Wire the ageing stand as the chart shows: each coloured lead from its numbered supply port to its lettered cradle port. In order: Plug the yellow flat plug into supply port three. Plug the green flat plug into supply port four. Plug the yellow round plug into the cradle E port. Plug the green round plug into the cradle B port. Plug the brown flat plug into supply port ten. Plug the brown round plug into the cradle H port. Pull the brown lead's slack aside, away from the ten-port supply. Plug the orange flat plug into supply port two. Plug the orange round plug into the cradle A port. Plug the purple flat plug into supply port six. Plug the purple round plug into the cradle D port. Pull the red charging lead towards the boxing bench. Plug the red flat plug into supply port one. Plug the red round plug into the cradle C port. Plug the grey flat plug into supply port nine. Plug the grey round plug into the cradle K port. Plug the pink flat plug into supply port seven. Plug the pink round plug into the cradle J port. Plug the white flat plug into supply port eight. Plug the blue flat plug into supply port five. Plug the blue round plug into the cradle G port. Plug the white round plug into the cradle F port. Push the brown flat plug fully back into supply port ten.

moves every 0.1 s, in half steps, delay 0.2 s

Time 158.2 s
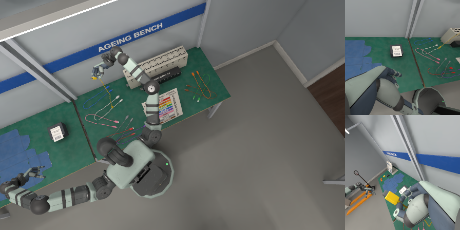C573 R391774396478531408414538533000t514529591i516543592m505538553r492537547e476772382 L298843263580560510550445433060t512511603i513412604m505463562r492466555e341779222

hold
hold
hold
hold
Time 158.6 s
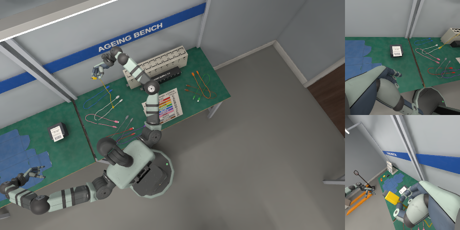C573 R391774396478531408414538533000t514529591i516543592m505538553r492537547e476772382 L298843263580560510550445433060t512511603i513412604m505463562r492466555e341779222

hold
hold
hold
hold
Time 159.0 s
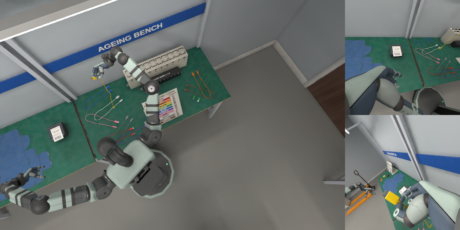C573 R391774396478531408414538533000t514529591i516543592m505538553r492537547e476772382 L298843263580560510550445433060t512511603i513412604m505463562r492466555e341779222

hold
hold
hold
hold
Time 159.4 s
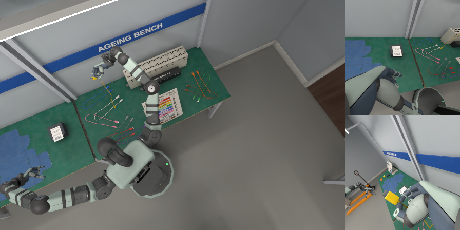C573 R391774396478531408414538533000t514529591i516543592m505538553r492537547e476772382 L298843263580560510550445433060t512511603i513412604m505463562r492466555e341779222

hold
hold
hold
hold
